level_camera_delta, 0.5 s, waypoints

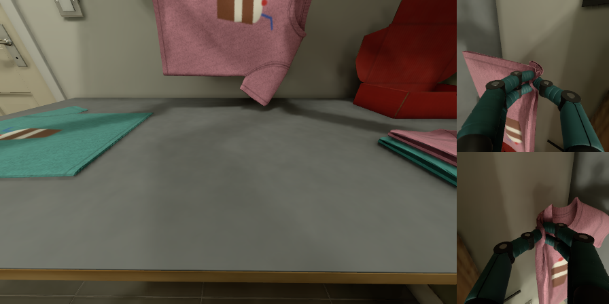R 191 -202 550, 1 50 87, -1 87 -50, 0, tips 0 7 141, 12 23 146, -12 23 146. L -185 -187 542, 2 50 86, 1 -86 50, 0, tips 0 7 145, 12 -6 145, -12 -7 145. Base. Head 0 31. Camera 161, 0 52 85, 100 0 0

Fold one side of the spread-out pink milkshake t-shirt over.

R500500500500500500501t500516488i500485494m500481494 L500500500t500474484i500519490m500519490 B500500500 E499500
